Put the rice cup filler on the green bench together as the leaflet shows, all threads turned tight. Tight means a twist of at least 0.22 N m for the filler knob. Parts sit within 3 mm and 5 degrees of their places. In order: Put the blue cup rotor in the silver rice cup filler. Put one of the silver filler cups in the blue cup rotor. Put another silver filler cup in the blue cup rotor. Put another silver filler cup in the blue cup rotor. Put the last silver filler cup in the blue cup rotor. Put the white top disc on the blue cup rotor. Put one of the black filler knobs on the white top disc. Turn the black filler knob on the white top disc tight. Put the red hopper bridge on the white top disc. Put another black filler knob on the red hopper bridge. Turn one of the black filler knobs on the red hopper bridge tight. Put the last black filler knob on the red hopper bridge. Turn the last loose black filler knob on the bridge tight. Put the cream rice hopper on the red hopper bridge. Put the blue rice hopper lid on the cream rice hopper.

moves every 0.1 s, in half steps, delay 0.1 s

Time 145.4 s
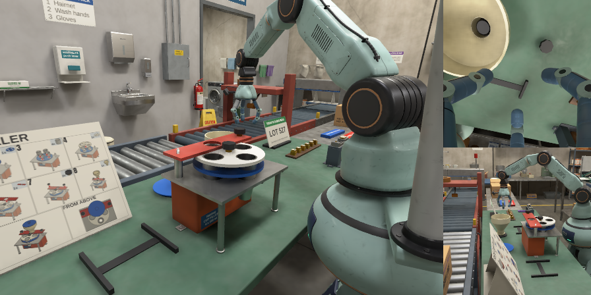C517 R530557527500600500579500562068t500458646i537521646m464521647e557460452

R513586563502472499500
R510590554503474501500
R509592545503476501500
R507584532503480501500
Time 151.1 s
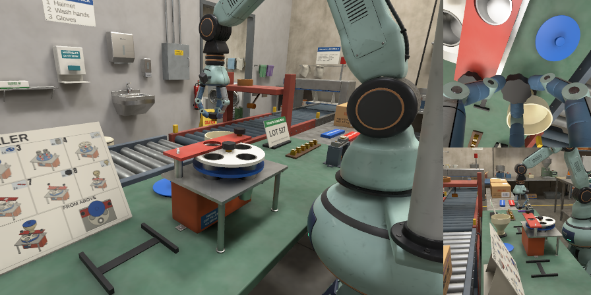C517 R497538456500600501432499574031t500475646i521512646m482510646e556433408

R458492402498468501500
R460494402498470501500
R460496402498472501500
R460498404498474501500
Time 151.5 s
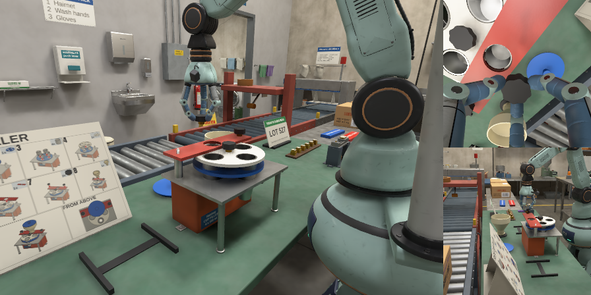C517 R488536435500600500417500555030t500475646i521512646m482510646e556431401

R462500407498474501500
R465504417498478501500
R469508430498484501500
R480514454498488501500
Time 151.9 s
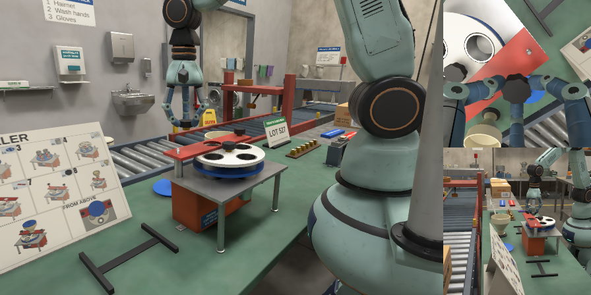C517 R480536415500600500408500539030t500475646i521512646m482510646e553431396

R489518474498492501500m513489493
R496512489
hold
hold
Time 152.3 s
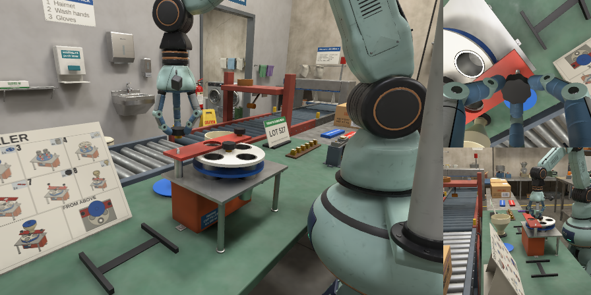C517 R477539408500600500406500533030t500475646i521512646m481510646e550432394

hold
R499502503
R499506503
R499510503
R499512503
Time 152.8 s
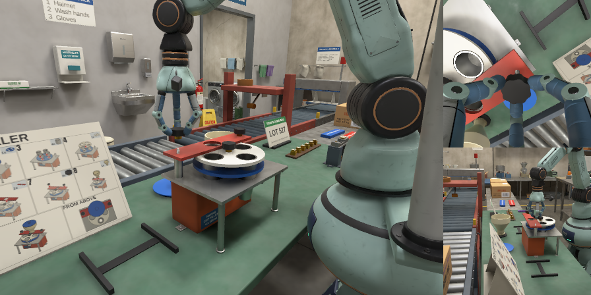C517 R476540408500600499406500533030t500475646i520512646m481510646e550433395

R499512503
R499510503
R499510503
R500512500
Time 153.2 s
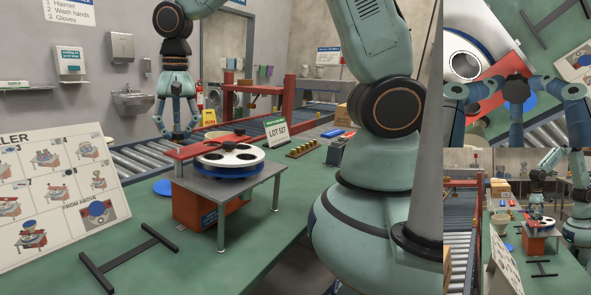C517 R476542409500600499406500533030t500475646i520512646m481510646e549433395

R500510500
R500510500t500514494i487491493
R500510500
R500512500
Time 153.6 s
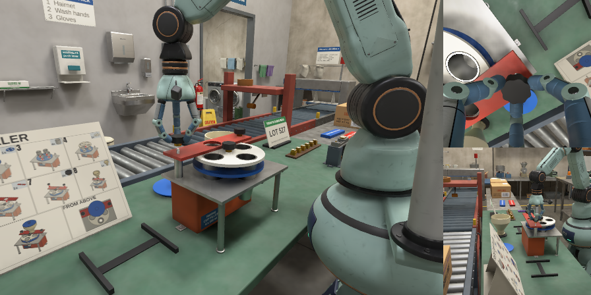C517 R476545409500600499406500533030t500475646i520512646m481510646e547434395

R500512500
R500510500
R500510500
R500510500
